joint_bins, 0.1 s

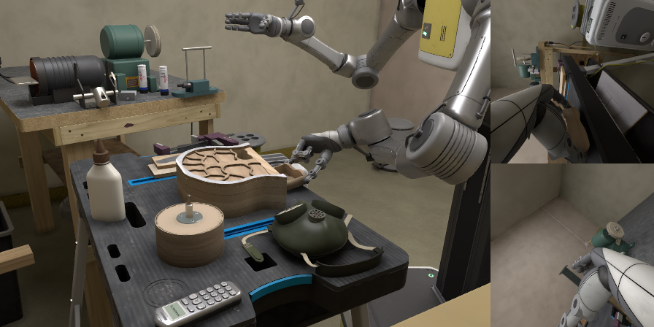R joints 10 40 5 114 -117 27 -109, 625 -241 405, 49 87 1, 87 -49 11, 104, tips 9 -10 133, 25 112 135, 7 113 135, -11 113 131. L joints 29 38 -90 115 -36 -74 37, 480 92 29, 66 39 -64, -55 83 -6, 58, tips 10 0 135, 16 -100 136, 7 -49 67, -11 -46 60. Torso joints 765. Camera 604 1146 458, 1 -93 -36, -100 -2 0

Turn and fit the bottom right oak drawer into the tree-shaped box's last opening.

128 128 128 128 128 128 128 255 128 128 128 128 128 128 128 128 128 128 128 128 134 132 132 142 145 124 123 106 127 128 128 128 128 128 128 128 128 128 128 128 128
